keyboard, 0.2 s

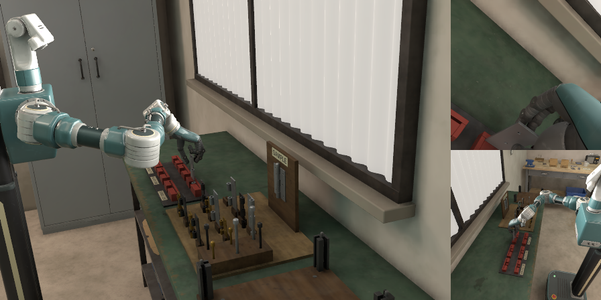R -158 596 1643, 4 100 -2, 94 -3 34, 17, tips 15 31 124, 24 63 126, 7 63 125, -10 41 64, -22 40 58. Base. Camera 1490, -2 33 95, 100 6 0

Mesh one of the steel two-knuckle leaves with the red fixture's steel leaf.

> r7 s1
